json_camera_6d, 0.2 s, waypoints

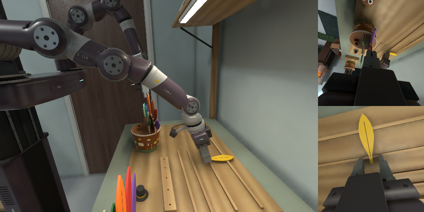R 182 195 592, 36 89 29, 4 29 -95, 40. L -64 -51 773, 19 96 -20, 96 -14 23, 3. Base. Camera 413, -6 -95 -30
{"right": {"position": [0.182, 0.195, 0.592], "rotation": [0.933, -0.354, -0.066, 0.044, 0.294, -0.955], "gripper": 0.040}, "left": {"position": [-0.064, -0.051, 0.773], "rotation": [-0.190, 0.235, 0.953, 0.964, -0.139, 0.227], "gripper": 0.003}, "base": [0.000, 0.000, 0.000]}

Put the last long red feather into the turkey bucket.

{"right": {"position": [0.184, 0.201, 0.594], "rotation": [0.930, -0.364, -0.059, 0.055, 0.295, -0.954], "gripper": 0.040}, "left": {"position": [-0.062, -0.043, 0.769], "rotation": [-0.192, 0.227, 0.955, 0.964, -0.139, 0.227], "gripper": 0.005}, "base": [0.000, 0.000, 0.000]}
